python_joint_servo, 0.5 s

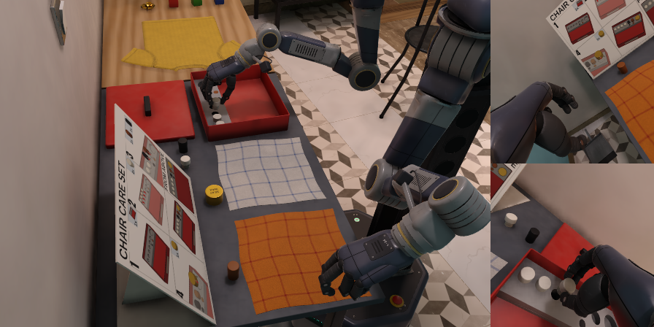R joints 13 -4 -1 109 13 -57 -16, 477 -234 861, 22 1 -98, 97 5 22, 19, tips 15 26 124, 24 61 126, 6 59 125, -10 42 56, -22 41 51. L joints 35 24 34 107 28 -108 -56, 355 473 952, 11 0 -99, -99 0 -11, 46, tips 15 -16 125, 24 -77 126, 7 -77 125, -10 -40 66, -21 -39 60. Torso joints 615. Base. Camera 631 851 1633, -16 -71 -69, -98 20 3
right.servo_j([0.224, -0.062, -0.026, 1.908, 0.228, -1.003, -0.286])
right.gripper.move(0.019)
right.move_thumb(0.015, 0.026, 0.124)
right.move_index(0.024, 0.061, 0.126)
right.move_middle(0.006, 0.059, 0.125)
right.move_ring(-0.010, 0.042, 0.056)
right.move_little(-0.022, 0.041, 0.051)
left.servo_j([0.615, 0.410, 0.599, 1.876, 0.491, -1.879, -0.972])
left.gripper.move(0.046)
left.move_thumb(0.015, -0.016, 0.125)
left.move_index(0.024, -0.077, 0.126)
left.move_middle(0.007, -0.077, 0.125)
left.move_ring(-0.010, -0.040, 0.066)
left.move_little(-0.021, -0.039, 0.060)
torso.move(0.615)
base.move(0.000, 0.000, 0.000)

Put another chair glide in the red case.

right.servo_j([0.222, -0.092, -0.024, 1.843, 0.243, -0.908, -0.312])
right.gripper.move(0.004)
right.move_thumb(0.017, 0.041, 0.120)
right.move_index(0.022, 0.052, 0.123)
right.move_middle(0.006, 0.054, 0.122)
right.move_little(-0.021, 0.041, 0.051)
